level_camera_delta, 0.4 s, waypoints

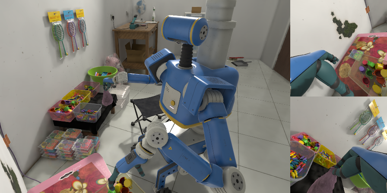R -325 645 1303, -37 91 21, -79 -42 45, 0, tips 15 37 125, 17 50 125, 6 45 63. L -61 583 425, 0 100 0, 92 0 39, 96, tips 15 12 123, 21 -106 124, 4 -106 125. Base. Camera 867, 0 48 88, 100 0 0

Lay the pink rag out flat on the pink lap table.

R499456460500487497500t502516495i503483493m500500501 L500500500 B500500500
